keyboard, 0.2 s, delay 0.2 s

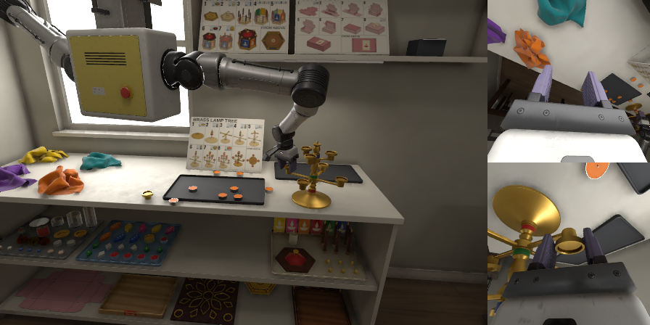R 201 438 1135, 20 96 17, -65 0 76, 47. L -737 188 1406, 0 100 0, 95 0 31, 52. Base. Camera 570, 0 35 94, 100 -1 0

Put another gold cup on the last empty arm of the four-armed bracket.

R> z15
